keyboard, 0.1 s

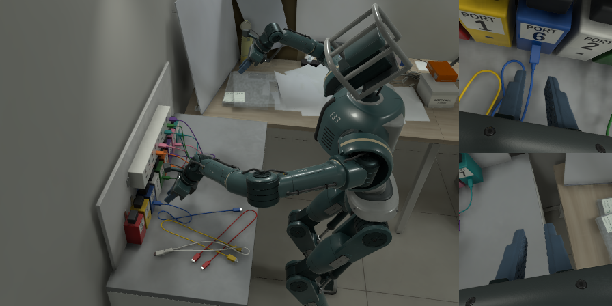R 68 915 1603, -57 82 8, 13 -1 99, 22. L -190 1101 1044, -56 82 10, 18 0 98, 24. Base. Camera 1175, 1 65 76, 100 -2 0

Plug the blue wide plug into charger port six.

L> d7 r1 e4
